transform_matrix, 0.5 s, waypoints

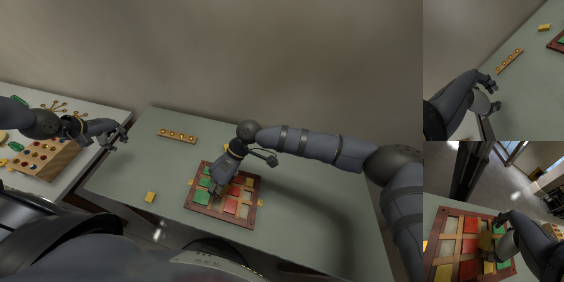R 348 40 79, 0 0 -100, -87 48 0, 67, tips 15 6 124, 24 88 125, 7 88 125, -10 40 66, -21 39 60. L 358 438 164, 0 0 -100, -99 17 0, 25, tips 15 -27 125, 24 -67 125, 6 -67 125, -10 -40 66, -21 -39 60. Base. Camera 121 21 634, 58 17 -80, 28 -96 0
right matrix: -0.485 -0.875 0.002 0.348 -0.875 0.485 -0.004 0.040 0.003 -0.003 -1.000 0.079; gripper: 0.067; thumb: 0.015 0.006 0.124; index: 0.024 0.088 0.125; middle: 0.007 0.088 0.125; ring: -0.010 0.040 0.066; little: -0.021 0.039 0.060
left matrix: -0.172 -0.985 0.001 0.358 -0.985 0.172 -0.002 0.438 0.002 -0.002 -1.000 0.164; gripper: 0.025; thumb: 0.015 -0.027 0.125; index: 0.024 -0.067 0.125; middle: 0.006 -0.067 0.125; ring: -0.010 -0.040 0.066; little: -0.021 -0.039 0.060
base: 0.000 0.000 0.000

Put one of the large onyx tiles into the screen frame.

right matrix: -0.484 -0.875 -0.001 0.348 -0.875 0.484 0.004 0.040 -0.003 0.003 -1.000 0.053; index: 0.024 0.089 0.126
left index: 0.024 -0.068 0.125; little: -0.021 -0.039 0.059
